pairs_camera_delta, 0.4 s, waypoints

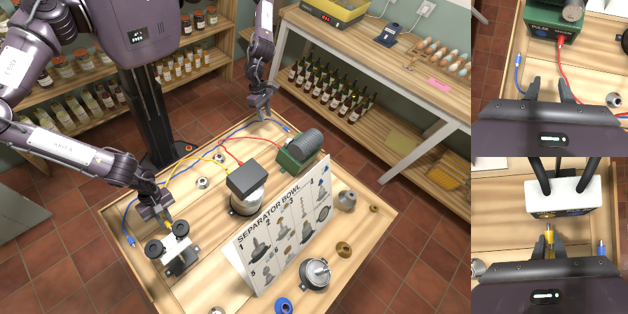R -241 228 809, 19 78 59, -74 51 -43, 16. L 129 -177 1009, 29 73 62, -67 62 -41, 36. Base. Camera 867, 7 -55 -83

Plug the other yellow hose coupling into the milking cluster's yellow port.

R: position x=+12 y=+12 z=-7 rotation rx=+0.3 ry=-0.5 rz=+0.3 grip=-16 | L: position x=+0 y=+0 z=+0 rotation rx=-0.1 ry=+0.0 rz=+0.0 | base forward=+0 left=+0 turn_left=+0.0
